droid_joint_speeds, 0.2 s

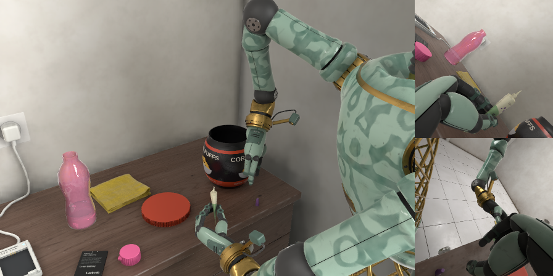R joints 124 13 -36 129 -94 60 -7, 261 -236 97, 1 1 -100, 39 92 1, 15, tips 13 20 104, 13 59 106, 5 36 62. L joints 51 -2 47 54 -83 61 82, 358 -142 71, -10 -98 17, -99 11 5, 3, tips 13 -31 105, 18 -46 105, 3 -46 105. Torso joints 543. Camera 363 538 599, 1 -89 -46, -100 -1 0

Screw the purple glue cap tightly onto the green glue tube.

[-0.49, 0.65, 0.21, 0.06, 0.94, -0.05, -0.57, 0.82, 0.000, 0.000, 0.000, 0.000, 0.000, 0.000, 0.000, 0.000, 0.000, 0.00, 0.00, 0.00, 0.00, 0.00, 0.00, 0.00, 1.00, 0.000, 0.000, 0.000, 0.000, 0.000, 0.000, 0.000, 0.000, 0.000, 0.000]
